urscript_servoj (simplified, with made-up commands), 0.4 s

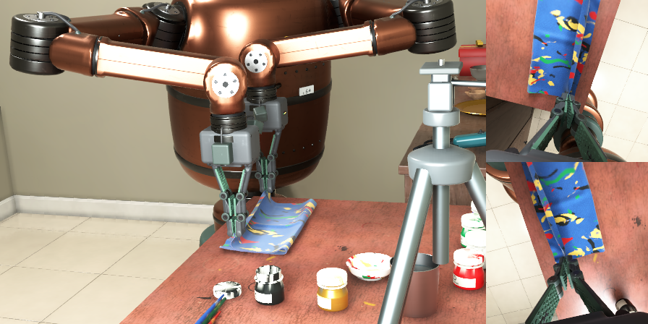R joints 75 76 -75 125 86 -78 -70, 536 -283 50, 0 0 -100, 70 71 0, 2. L joints 95 19 -83 126 82 -84 82, 340 -118 53, 0 0 -100, -70 -71 0, 2. Torso joints 291. Camera 1716 -796 511, -88 40 -26, 43 90 -7
right: servoj([1.3125, 1.3315, -1.3008, 2.1780, 1.4990, -1.3560, -1.2233])
right: rq_move(252)
left: servoj([1.6536, 0.3337, -1.4415, 2.2077, 1.4339, -1.4658, 1.4292])
left: rq_move(252)
set_torso([0.291])

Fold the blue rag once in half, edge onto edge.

right: servoj([1.2565, 1.3682, -1.3205, 2.2112, 1.4475, -1.3110, -1.2627])
right: rq_move(209)
left: servoj([1.6200, 0.2998, -1.4930, 2.1880, 1.3725, -1.4468, 1.4430])
left: rq_move(207)
